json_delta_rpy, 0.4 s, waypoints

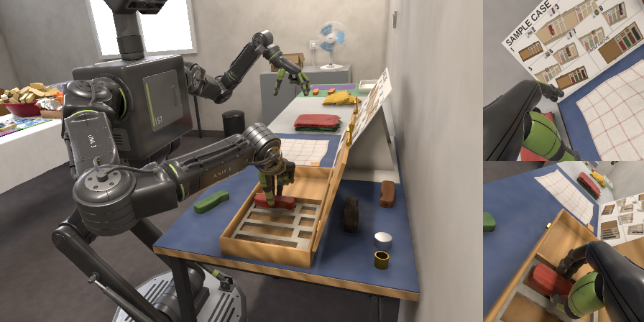R 421 -74 46, 1 9 -100, -2 100 9, 26, tips 16 27 124, 24 68 125, 6 68 125, -10 43 56, -22 42 51. L 351 463 198, 0 0 -100, -100 0 0, 96, tips 15 12 123, 23 -106 124, 6 -106 125, -10 -40 67, -21 -39 60. Base. Camera 634 -781 446, -35 86 -37, 93 35 -9

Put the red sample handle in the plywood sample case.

{"right": {"position": {"x": 0.4, "y": -0.1, "z": -7.4}, "grip": 0.12, "thumb": {"thumb_x": 1.8, "thumb_y": 18.0, "thumb_z": -5.3}, "index": {"index_x": -1.1, "index_y": -9.5, "index_z": -2.2}, "middle": {"middle_x": 0.0, "middle_y": -8.7, "middle_z": -2.9}, "ring": {"ring_x": -0.2, "ring_y": -0.4, "ring_z": 0.2}, "little": {"little_x": 0.7, "little_y": -0.8, "little_z": 0.7}}, "left": {"position": {"x": 0.2, "y": 0.0, "z": -0.1}, "thumb": {"thumb_x": 0.0, "thumb_y": -0.3, "thumb_z": 0.1}, "index": {"index_x": -0.1, "index_y": -0.1, "index_z": 0.0}, "ring": {"ring_x": -0.1, "ring_y": -0.1, "ring_z": -0.3}, "little": {"little_x": 0.3, "little_y": 0.0, "little_z": 0.0}}, "base": {"forward": -0.1, "left": -0.1, "turn_left": 0.0}}
